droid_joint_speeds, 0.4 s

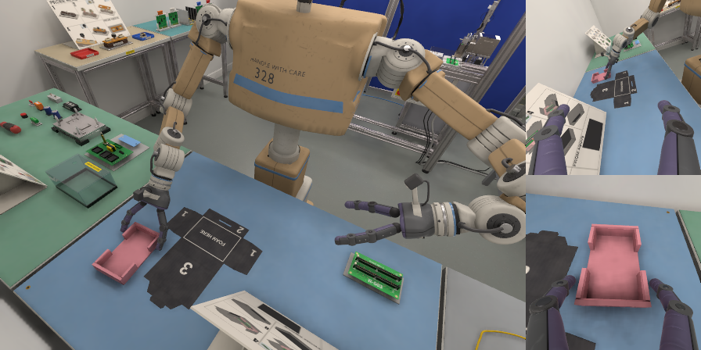R joints 28 21 -43 85 -5 -57 140, 559 -208 26, 71 1 -70, 3 -100 1, 111, tips 0 -65 147, 0 63 148. L joints 56 62 -40 81 -77 41 99, 422 289 257, 15 -89 -43, -94 0 -33, 126, tips 0 75 146, 0 -74 147. Torso joints 583. Base. Camera 794 249 682, -66 -28 -69, -44 90 6

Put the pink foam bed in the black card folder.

[0.01, -0.01, -0.01, -0.04, 0.02, 0.03, -0.01, 0.11, 0.000, 0.000, -0.002, 0.000, 0.001, -0.003, 0.00, 0.00, 0.00, 0.00, 0.00, 0.00, 0.00, 0.00, 0.000, 0.000, 0.000, 0.000, 0.000, 0.000, 0.000, 0.000, 0.000, 0.000]
